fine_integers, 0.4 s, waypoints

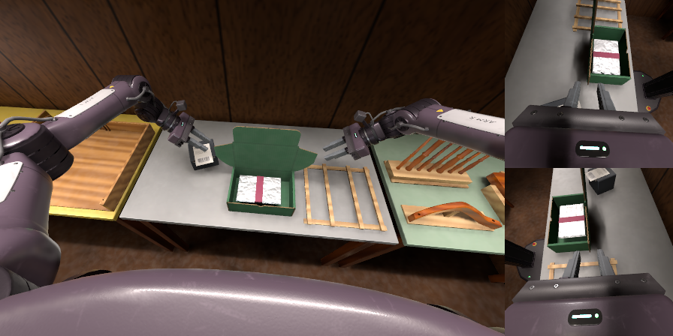R 587 -222 222, 0 71 -71, 100 0 0, 32. L 589 222 222, 0 -71 -71, -100 0 0, 32. Base. Camera 129 6 759, 57 5 -82, 9 -100 0
58731,-22238,22239,-17626,-17560,-7283,3187,58944,22239,22197,17572,-17628,7240,3160,0,0,0

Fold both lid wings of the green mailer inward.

58791,-17899,17973,-17616,-17602,-7335,3187,58965,18145,17969,17572,-17626,7235,3160,-4,-1,1
